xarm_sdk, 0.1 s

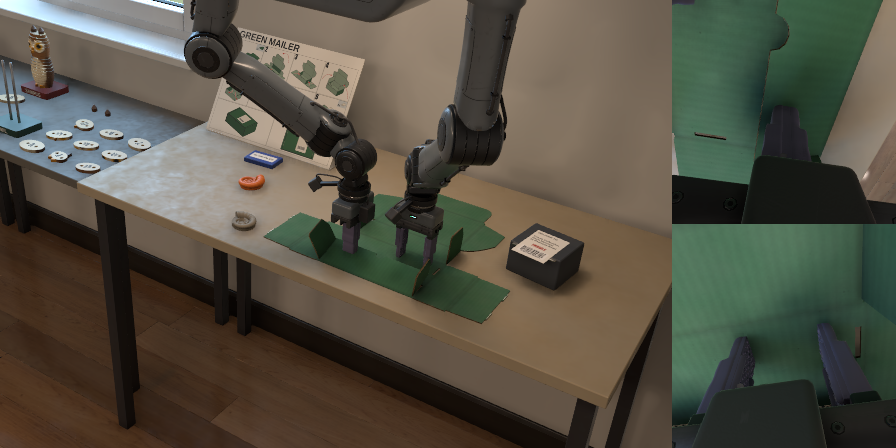R 274 -49 15, 0 0 -100, 0 -100 0, 56. L 194 68 32, 0 0 -100, -100 -1 0, 0. Base. Camera -1133 -727 973, 73 46 -50, 55 -83 5
right.set_servo_cartesian([273.6, -48.6, 14.8, -180.0, -0.1, 0.1])
right.set_gripper_position(509)
left.set_servo_cartesian([194.4, 67.9, 32.1, -179.8, 0.1, -89.4])
left.set_gripper_position(0)
base.move(0.0, 0.0, 0.0)

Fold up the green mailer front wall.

right.set_servo_cartesian([270.7, -49.4, 7.9, -179.9, 0.0, 0.5])
right.set_gripper_position(508)
left.set_servo_cartesian([193.7, 68.7, 24.2, -179.8, 0.2, -89.0])
left.set_gripper_position(4)
base.move(-0.1, 0.1, 0.0)
